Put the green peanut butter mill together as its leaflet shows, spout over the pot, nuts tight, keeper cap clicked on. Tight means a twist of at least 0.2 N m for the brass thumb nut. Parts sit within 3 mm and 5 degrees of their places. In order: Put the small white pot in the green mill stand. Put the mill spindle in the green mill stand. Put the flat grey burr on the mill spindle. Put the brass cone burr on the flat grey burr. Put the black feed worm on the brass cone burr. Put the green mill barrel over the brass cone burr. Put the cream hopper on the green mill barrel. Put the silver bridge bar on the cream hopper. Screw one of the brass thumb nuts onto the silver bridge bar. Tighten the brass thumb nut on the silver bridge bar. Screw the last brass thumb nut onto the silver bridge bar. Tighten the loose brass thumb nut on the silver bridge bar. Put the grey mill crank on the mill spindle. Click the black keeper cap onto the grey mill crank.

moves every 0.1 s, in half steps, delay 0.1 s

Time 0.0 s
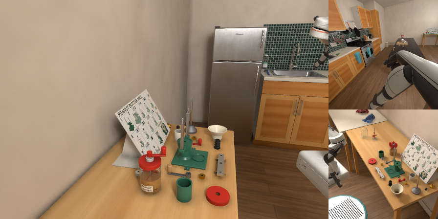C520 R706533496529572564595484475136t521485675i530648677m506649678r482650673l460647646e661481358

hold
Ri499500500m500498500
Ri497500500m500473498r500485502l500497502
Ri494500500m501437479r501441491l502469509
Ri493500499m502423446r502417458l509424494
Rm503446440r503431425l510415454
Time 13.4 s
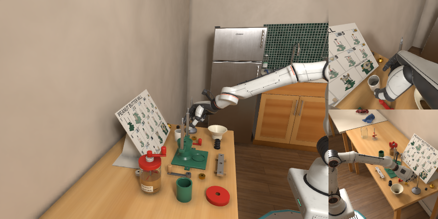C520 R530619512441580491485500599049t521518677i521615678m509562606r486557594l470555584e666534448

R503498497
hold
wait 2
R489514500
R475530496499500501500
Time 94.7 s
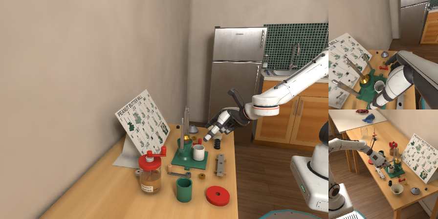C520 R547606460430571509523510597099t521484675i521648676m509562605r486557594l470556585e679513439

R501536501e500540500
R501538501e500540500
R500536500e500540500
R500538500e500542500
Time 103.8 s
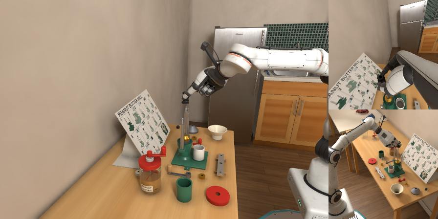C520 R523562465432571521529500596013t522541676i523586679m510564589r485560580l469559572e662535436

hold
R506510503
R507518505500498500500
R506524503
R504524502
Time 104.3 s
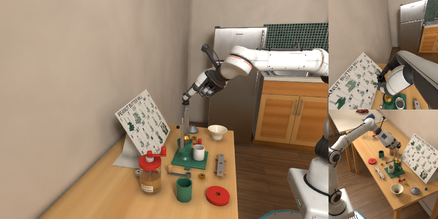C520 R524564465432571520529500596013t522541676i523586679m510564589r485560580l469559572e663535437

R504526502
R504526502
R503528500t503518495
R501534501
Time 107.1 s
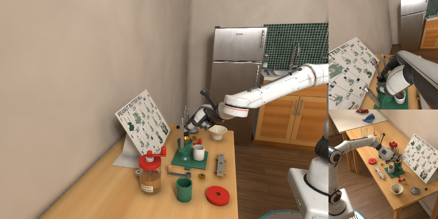C520 R524602465432571520528500596013t523541676i523586679m510564589r485560580l469559572e661535436

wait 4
Rt502515496i502485495
Rt501506499i501494499
Rt500499500i500501500
Rt500499500i500501500
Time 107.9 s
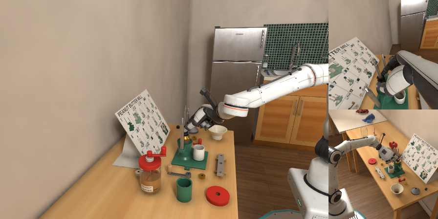C520 R524602465432571520528500596014t523540677i523587679m510564589r485560580l469559572e661535436

Rt500498500i500502500
Rt500498500i500502500
Rt500495500i499506500m500499502r500499501l500499501
Rt499496500i499507499m500498507r500500505l501498505
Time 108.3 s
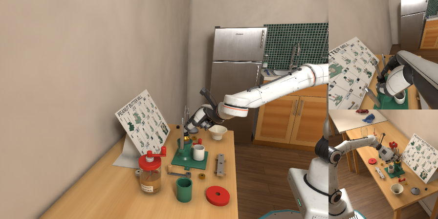C520 R524602465432571520528500596018t523538677i523590679m510564589r485560580l469559572e661535436

Rt499499500i499505499m500499506r500498505l501496506
Rt499503500m499499510r500498510l501498507
R506496500i499500500m499500506
R519488497m499501506r500499506l501500503
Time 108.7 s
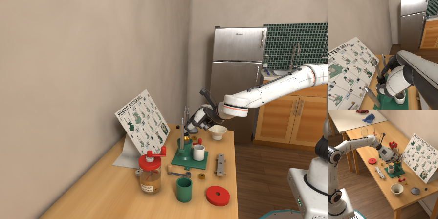C520 R524602465432571520528500596021t522536677i522596678m509562598r486558588l469556579e661535436

R533478491m500500503r500500503l501500502
R550468486m500500503r500500502l501500502
R562464484m500500503r500500502l500500503
R557470488m500500503
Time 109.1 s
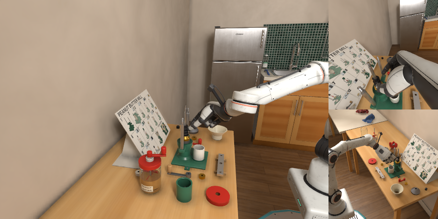C520 R532597463432570520528500596020t522537677i521596678m509562603r486557593l470556582e668533437

R543478490
R524488494
Ri500499500
hold
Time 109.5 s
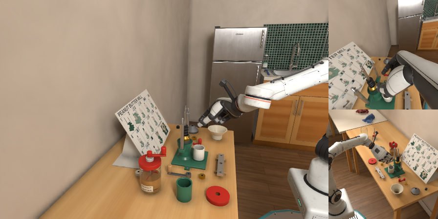C520 R540593461432570520528500596020t522537677i521596678m509561605r486557594l469555584e677532438

hold
R501498501500494497500t500498500i500501500
R501498501500484497500t500492500i500507500
R503494503499474496500t500487500i500513500
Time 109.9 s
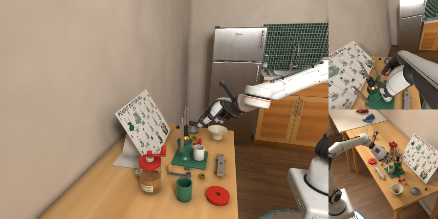C520 R540593461432572518525500597021t521536677i522597678m509561605r486557594l469555584e677532439

R501490501499468496500t500484500i500516500
R501482499499464496500t500487500i500513500
R500480497499462496500
R500476497499462496500
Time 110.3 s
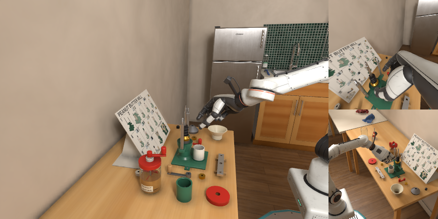C520 R539591459433574501501500600047t521519677i522614678m509562605r486557594l469555584e686532441

R500474494499464496500
R500472492502462496500
R499472487502462496500
R499476479500464497500
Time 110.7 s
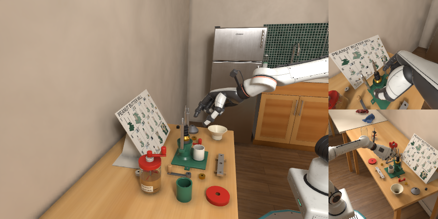C520 R539586457438577482473500596050t521517677i522616678m509562605r486557594l469555584e694533441

R498480472500464500500
R496486460500462500500
R495492450499460501500
R491504443497462503500
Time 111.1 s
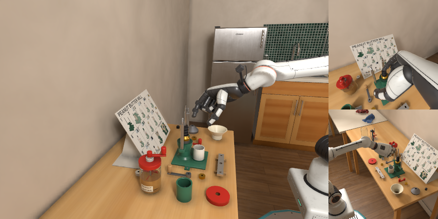C520 R539583448447578466447500585050t521517677i522616678m509562605r486557594l469555584e697533440

R487516436497464503500
R479530427497464503500
R474542421496462504500
R469554419496464504500
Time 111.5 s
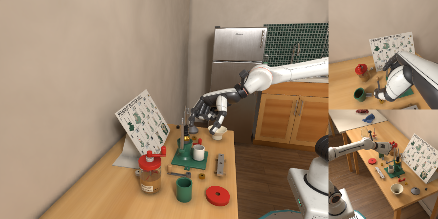C520 R535588432457577452426500567050t521517677i522616678m509562605r486557594l469555584e694532440

R466560422497468503500
R463566425497472503500
R462568429496474501500
R463568433496478501500
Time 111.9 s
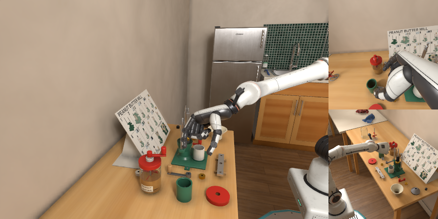C520 R528601415469576443412500548050t521517677i522616678m509562605r486557594l469555584e681532440

R464562438497480503500
R474550451497484503500
R484532468497490503500
R494516484
